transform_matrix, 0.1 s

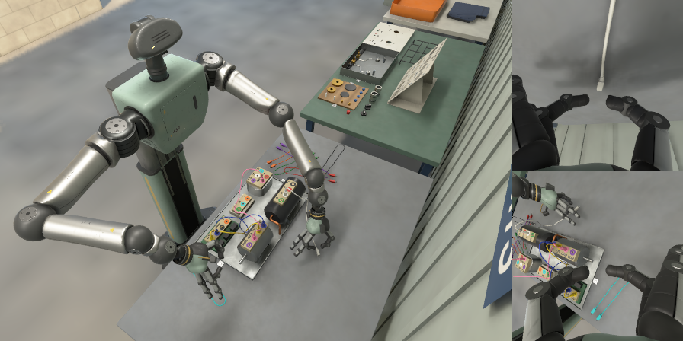R 521 -323 250, 40 49 -77, 42 -85 -32, 22, tips 0 -21 129, 23 101 131, 0 19 130, -23 103 129. L 729 8 27, 30 -40 -87, 71 70 -8, 22, tips 0 21 129, 23 -103 129, 0 -19 130, -23 -99 132. Base. Camera 905 -640 1247, -38 54 -75, 84 55 -4
right matrix: 0.811 0.423 0.405 0.521 0.196 -0.848 0.493 -0.323 0.552 -0.320 -0.770 0.250; gripper: 0.022; thumb: 0.000 -0.021 0.129; index: 0.023 0.101 0.131; middle: 0.000 0.019 0.130; ring: -0.023 0.103 0.129
left matrix: -0.640 0.709 0.296 0.729 0.593 0.701 -0.396 0.008 -0.488 -0.077 -0.869 0.027; gripper: 0.022; thumb: 0.000 0.021 0.129; index: 0.023 -0.103 0.129; middle: 0.000 -0.019 0.130; ring: -0.023 -0.099 0.132
base: 0.000 0.000 0.000

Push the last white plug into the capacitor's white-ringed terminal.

right matrix: 0.811 0.423 0.405 0.521 0.196 -0.848 0.493 -0.323 0.551 -0.320 -0.770 0.250; thumb: 0.000 -0.020 0.129; index: 0.023 0.104 0.128; ring: -0.023 0.103 0.128
left matrix: -0.634 0.716 0.292 0.729 0.600 0.694 -0.399 0.008 -0.488 -0.077 -0.869 0.012; index: 0.023 -0.102 0.129; middle: 0.000 -0.018 0.131; ring: -0.023 -0.103 0.128
